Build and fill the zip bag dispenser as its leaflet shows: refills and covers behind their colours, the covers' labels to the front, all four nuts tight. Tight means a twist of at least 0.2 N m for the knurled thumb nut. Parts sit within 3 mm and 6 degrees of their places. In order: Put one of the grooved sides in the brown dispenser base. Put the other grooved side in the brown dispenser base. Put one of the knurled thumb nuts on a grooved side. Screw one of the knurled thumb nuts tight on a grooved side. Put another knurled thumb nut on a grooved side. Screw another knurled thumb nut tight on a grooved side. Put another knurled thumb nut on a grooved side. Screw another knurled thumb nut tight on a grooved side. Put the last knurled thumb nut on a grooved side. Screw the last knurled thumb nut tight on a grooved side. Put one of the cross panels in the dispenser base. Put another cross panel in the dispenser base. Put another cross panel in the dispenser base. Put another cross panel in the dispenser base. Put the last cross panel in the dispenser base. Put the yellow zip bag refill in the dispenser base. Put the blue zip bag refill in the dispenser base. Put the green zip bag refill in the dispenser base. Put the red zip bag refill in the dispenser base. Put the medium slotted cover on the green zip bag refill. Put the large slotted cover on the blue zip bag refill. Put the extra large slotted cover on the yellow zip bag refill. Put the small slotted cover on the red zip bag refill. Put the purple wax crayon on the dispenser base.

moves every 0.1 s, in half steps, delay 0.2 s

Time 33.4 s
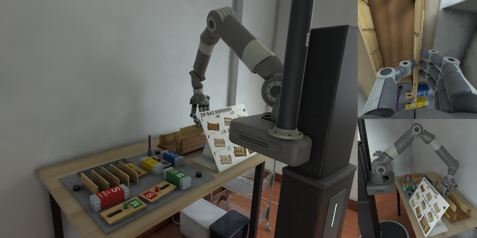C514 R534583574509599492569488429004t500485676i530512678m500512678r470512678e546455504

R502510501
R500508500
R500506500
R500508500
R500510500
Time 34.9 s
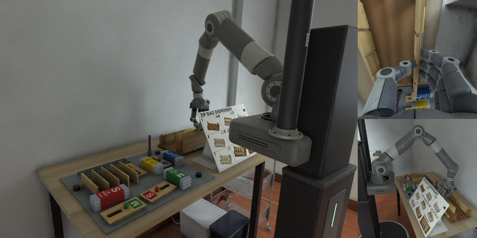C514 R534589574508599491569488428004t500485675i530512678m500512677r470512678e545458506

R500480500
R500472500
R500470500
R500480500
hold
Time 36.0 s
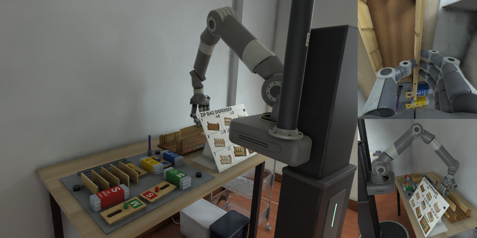C514 R534583574508599491569488428004t500485675i530512678m500512678r470512678e547455504

hold
R502504501499500504500
R502508501499498507500
R503508503t500521490i500487495
R500508500
R498508499
R500506500
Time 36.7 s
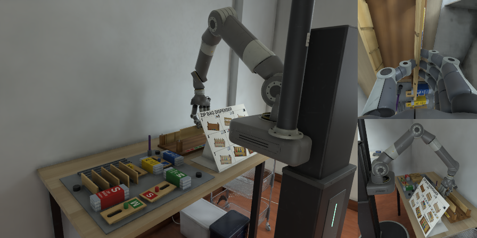C514 R535585575505599491570490429004t500485675i530512678m500512678r470512678e548455505

R502502501
R502502501
R500504500
R500508500
R500510500
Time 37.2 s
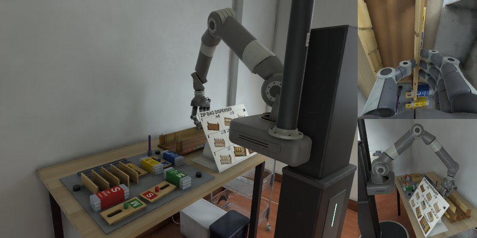C514 R535587575505599491570490429004t500485675i530512678m500512678r470512678e547456506

R500512500
R500510500
hold
R498500499
hold
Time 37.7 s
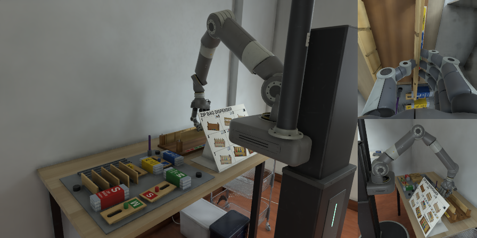C514 R535590575505599491570490429004t500485675i530512678m500512678r470512678e547457507

hold
R500514500
R500530500
R498542499
R498548499
R500542497
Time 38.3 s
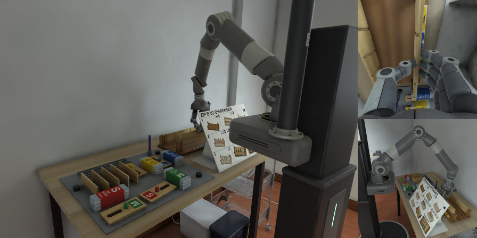C514 R535594575505599491570490429004t500485675i530512678m500512677r470512678e545460509

R500530497
R498514499
R498504499
Ri500487493m500489496r500488495
hold
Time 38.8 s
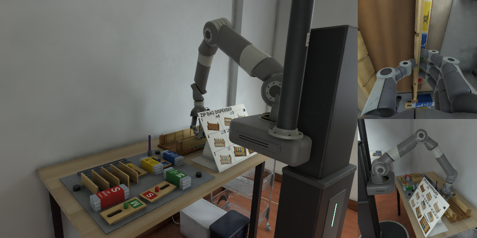C514 R535602575505599491570490429004t500485675i530512678m500512677r470512678e544464512

R500502497t500516493i500490495m500492497r500491496
Rt500505498i500496499m500497499r500497499
Rt500499500i500501501m500501500r500501500
Rt500498500i500502500m500502500r500502500
Rt500497500i500503500m500503500r500503500
Rt500496500i500504500m500504500r500504500
R503500500t500495500i500505500m500504500r500504500
Rm500503500r500503500
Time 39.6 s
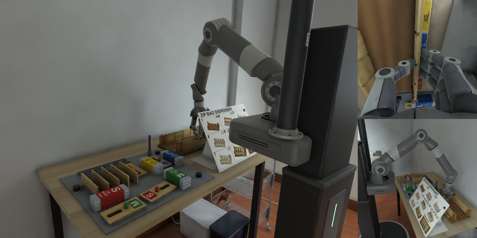C514 R534602574505599491570490429011t500481676i530516678m500516678r470516678e544464512

Rt500498500m500502500r500502500
hold
R500496503
R500480503
R500458500
R501436498
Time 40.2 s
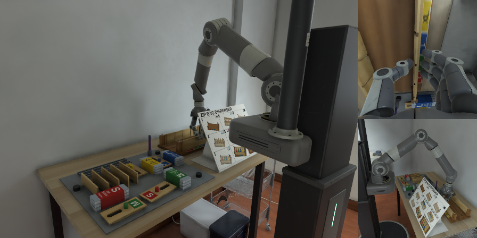C514 R535602575505599491570490429018t500478676i530519678m500519678r470519678e544463511

R500420500
R500414500
R500414500e525460472
R500414500
R497414500
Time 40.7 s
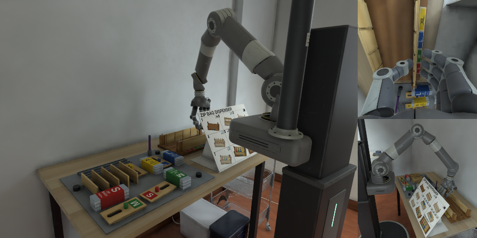C514 R535582574505600491570490429018t500478676i530520678m500519678r470519678e549452503

R497414500
R498420499
R502436501
R500456500
R500478500
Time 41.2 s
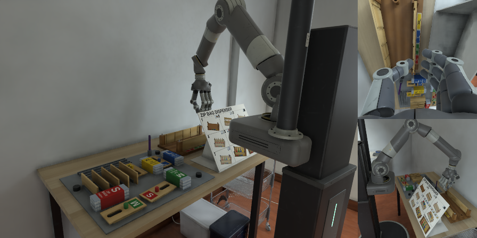C514 R535559574505600491570491429018t500478676i530520678m500519678r470519678e555444496

hold
hold
hold
Ri500501500m500501500r500501500
Rt500490504i500515504m500511504r500515504
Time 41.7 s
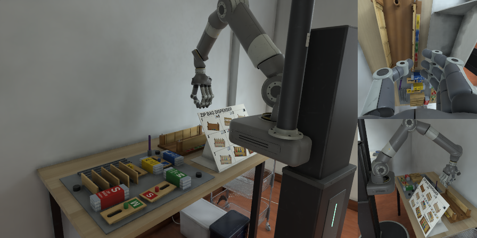C514 R535555574505599491570490429018t500478676i530520678m500519678r470519678e555443495

Rt500469508i500548505m500533507r500548506
Rt500444504i500578494m500552504r500579494
Rt500441497i500582477m500552497r500583477
Rt500457493i500556475m500540493r500555475
Rr500526483
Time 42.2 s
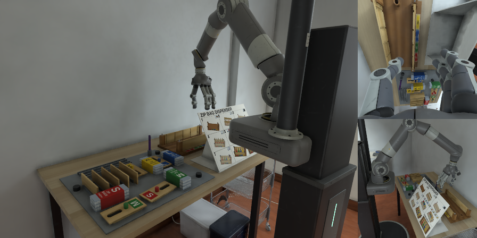C514 R535555574505599491570490429116t500430683i530595676m500569684r470596676e555443495

Rt500490496i500511491r500511491
hold
R498498499500498500500t500502498m500496499
R483490492500486500500t500511499m500488500
R464482481502468501500m500489500
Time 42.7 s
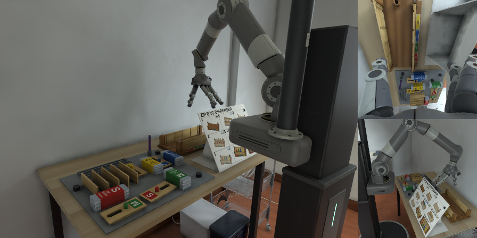C514 R535555574505599491570490429152t500409677i530622660m500589678r470624658e555443495

R435486466502444501500t500510499m500489499
R411496454502424501500t500508499m500490499
R398510449502408501500t500507500m500489500
R395522446502400504500t500506500m500488500
R399532447502396504500t500507500m500487500
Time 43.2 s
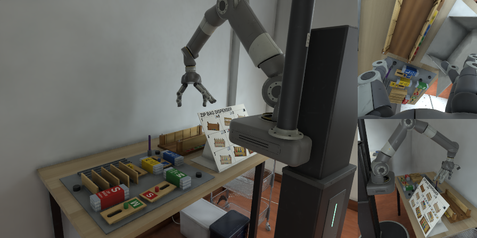C514 R516553565508600496598491481122t500425676i530621660m500570678r470624657e553442489

R406542450501396506500t500507500m500488500
R413554455499396504500t500508499m500488500
R419562458499398504500t500508499m500488500
R426574461498396506500t500509500m500488500
R435584466496396505500t500510500m500488500e477538541
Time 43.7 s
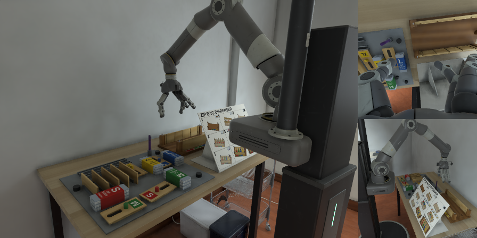C514 R490566552505600503569495572092t500435676i530621660m500551678r470624657e546446490

R447598473496398505500t500510500m500488500e477548551
R456608478496400505500t500510500m500488500e475556554
R468610485496408502500t500509500m500488500e477562554
R482604493496420502500t500512500m500495500
R494580498497444503500t500512500m500495500
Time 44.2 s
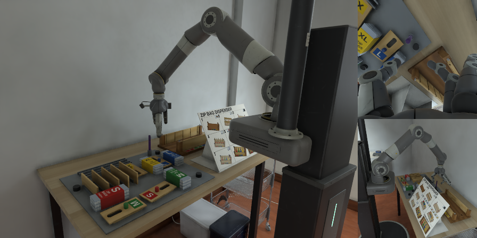C514 R475592544501600501479499598061t500448676i530621660m500532678r470624657e539460503

R500550500500468503500t500512500
R504524501502484501500t500512500m500497500
R503512503500494500500t500512500
Rt500502499m500494499
R500500500t500508497i500500499m500484495r500495504
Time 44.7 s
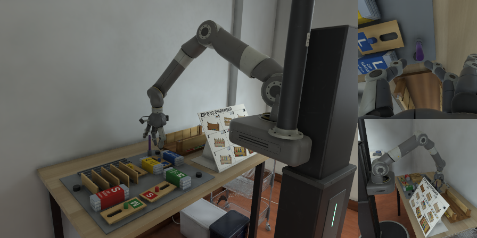C514 R474605544500600500449500586039t500465676i530621660m500527678r470624657e537468509

Rt500502500i500503497m500499500r500501500
Rt500509499i500502498m500494498r500497502
Rt500501501i500503497m500509502r500503498
Ri500503497m500507502
Ri500506494
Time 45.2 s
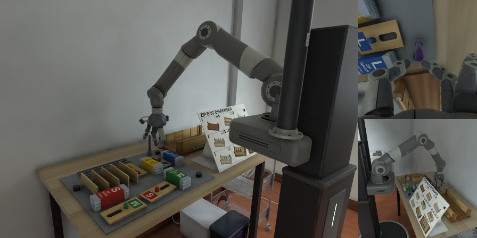C514 R474605544500600500450500587024t500472675i530619662m500520676r470622659e537468509

hold
R500504500
R500520500500498500500
R498538499
R498544499i500506495
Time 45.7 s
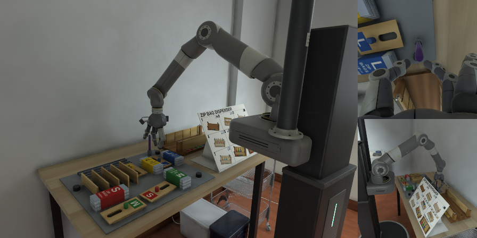C514 R474607544500600500449500586032t500471675i530619662m500526678r470625657e536469509

R500538500i500503497
R502522501i500505496
hold
hold
Rm500501500
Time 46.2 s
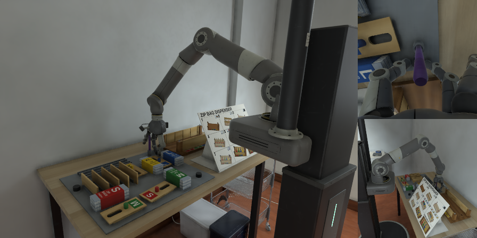C514 R474615544500600500449500586032t500471675i530624658m500526678r470625657e534474511

Rt500503500m500496500
Rt500504500m500495500
hold
Rt500504500m500495500
Rt500504500m500495500
Rt500501500m500497499
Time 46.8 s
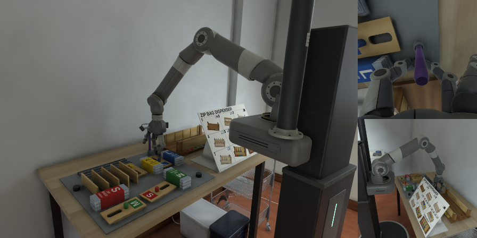C514 R474615544500600500449500586024t500474676i530624657m500522678r470625657e534474511

Rt500503499i500497503m500493497r500497503
Rt500506498i500493506m500488496r500493506
R500498500499498502500i500493506m500489496r500492506
R500480500499488502500t500507498i500492506m500489496r500492506
R500460503500472500500t500508498i500492506r500492506
R501440511500442500500i500492506r500492505
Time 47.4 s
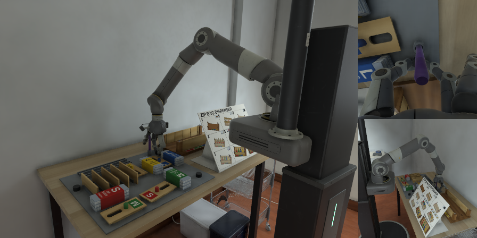C514 R474615544500600500448500585022t500475676i530618663m500520678r470617663e535473511

R504434521500418500500i500492505r500492505
R505438532500410500500i500493505r500492505e547484530
R506448541500412500500i500495503r500492505e545496534
R505458548500414500500i500496502r500492505e536504532
R507468549501414498500i500499500r500494503e529512531
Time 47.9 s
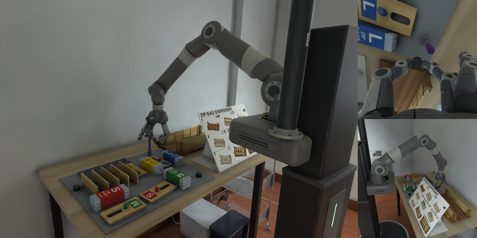C514 R475599549499600500406499535022t500475676i530607671m500520678r470605671e546467516

R509476553501416498500i500498501e525518530
R509484559500418500500i500496502r500498501
R508490560500420500500r500497501
R506498553500434500500
R504506539500452500500i500497501
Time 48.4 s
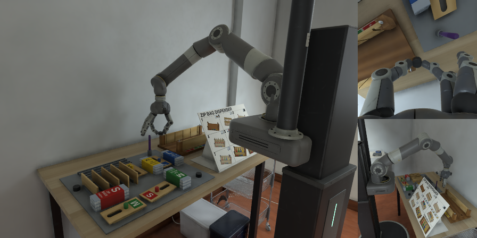C514 R477591564499600500410500457022t500475676i530601674m500520678r470598675e553473525

R502506522500472500500
R501504511501486498500i500497501
Ri500497501
hold
R502500501
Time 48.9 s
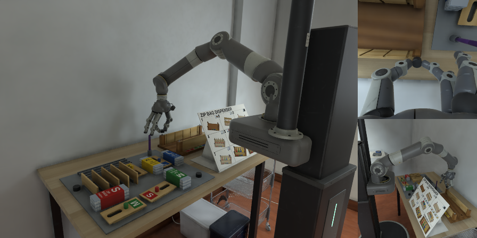C514 R478592571500600500429500429022t500475676i530597675m500520678r470595676e553477528

hold
hold
R498498499
hold
hold
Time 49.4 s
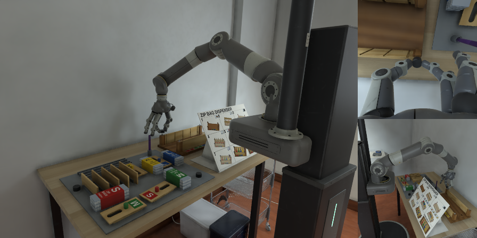C514 R478592571500600500429500430022t500475676i530595676m500520678r470595676e553477528

R499506502
R497510503
R497512503
R499510502
R500508500
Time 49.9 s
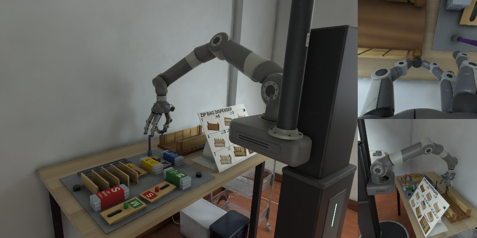C514 R477594572500600500429500430022t500475676i530595676m500520678r470595676e553478528

R500508500
R500510497
R498508499
hold
R498502499
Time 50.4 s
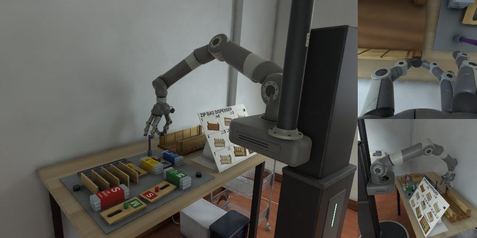C514 R478596572500600500429500430021t500475676i530595676m500520677r470595676e552479528

hold
hold
R498502499499522502500t500509497m500489497
R500502500499548502500
R501502498500572500500
R500502497500592500500
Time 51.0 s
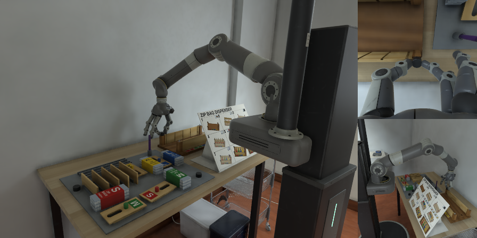C514 R478596572500600500418500443021t500475676i530595676m500520678r470595676e552479528

R500502497500602500500m500488496
R501502496499604502500
R501502496499606502500e487492487
R501502496500606500500
R500502497500608500500
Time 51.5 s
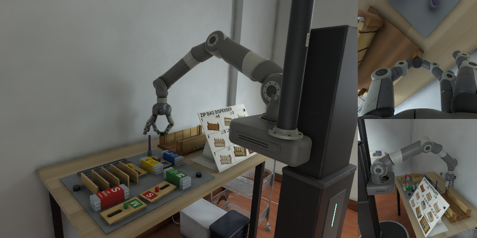C514 R478596572500600500405499533021t500476675i530595676m500520678r470595676e548476524

R498502496499608502500
R498502496499608502500
R498502496497608500500
R498502496498608499500
R498502496500608500500e479496481
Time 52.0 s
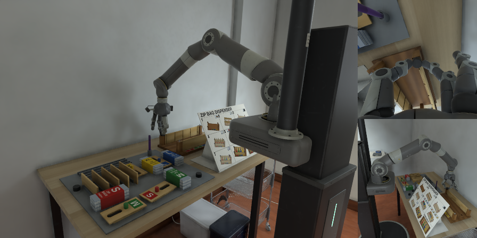C514 R478596572500600500479500598021t500476675i530595676m500521678r470595676e542474518

R498502496500608500500
R498500499500608500500
R497502497500608500500
R497502497500608500500
R500502500500608500500
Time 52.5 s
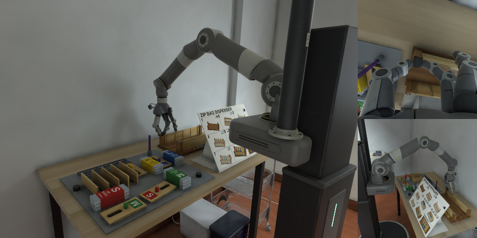C514 R478596572500600500572500569021t500477675i530595676m500521678r470595676e536473512

R500502500500608500500
R500502500500610500500
R500502500500610500500e478504477
R500502500500608500500
R500502500500608500500
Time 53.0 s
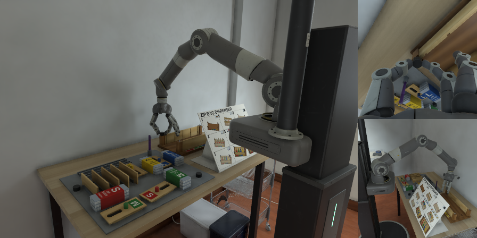C514 R478596572500600500596500473021t500476675i530595676m500521678r470595676e529474505

R501502498500608500500
R501502498500604500500
R501502498500584500500
R503504500500560497500e459532459
R503502500498538499500e452540451
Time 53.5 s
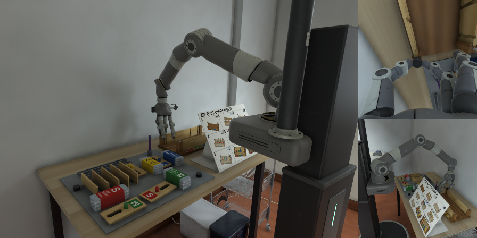C514 R478596572499600500534500406021t500476675i530595676m500521678r470595676e522477498

R500500500500518500500
hold
hold
R500502497
Rt500504499m500493498
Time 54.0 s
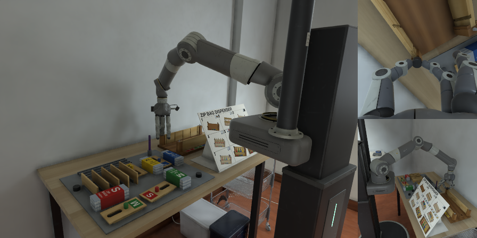C514 R478596572499600500516500401021t500476675i530595676m500520678r470595676e516482492

R501502498500496500500t500501500m500499500e495506493
R500502500500488500500t500499500m500502500e492510491
R500502500500476500500t500498500m500503500
R501502498500454500500t500496500m500504500
R501500498500422500500
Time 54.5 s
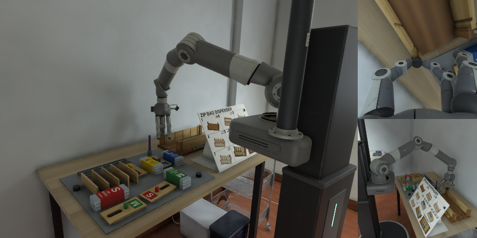C514 R478596572500600500526500403025t500474676i530595676m500522678r470595676e515483491

R500498500500400500500t500497500
R499498502500392500500t500499500i500508496m500502500r500508496
R499498502500392500500i500517491m500502500r500519490
R500498500500392500500i500517490r500520488
R500500500500392500500i500516489r500515490
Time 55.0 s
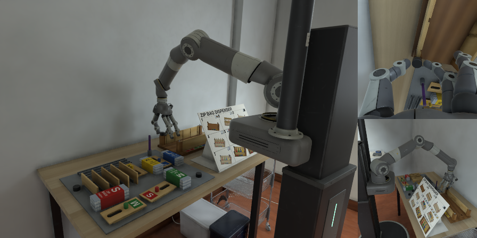C514 R478597572500600500592500461032t500470676i530603672m500526678r470604672e521478497

R500500500500394500500i500513490r500510492
R502500501499394502500i500510493r500510491
R502500501499392502500i500506495r500505496
R502498501500394500500i500503498r500505496
R500500500500394500500i500501499
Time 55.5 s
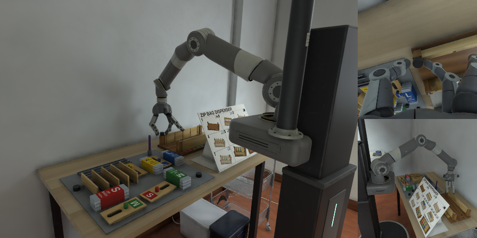C514 R478597572500600500581500559033t500470676i530624658m500527678r470620661e528475505

R500500500500394500500i500504496
R500500500500392500500i500503497
R500498500499392502500
R500498500500394500500i500504497
R502500501500394500500
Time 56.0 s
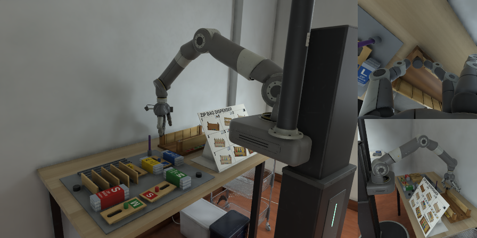C514 R478597572500600500490500600033t500470676i530622659m500527678r470625657e535473511

R501500498500392500500i500502498
R500500500500392500500
R498500499500394500500
R500500500500394500500
R502500501500392500500
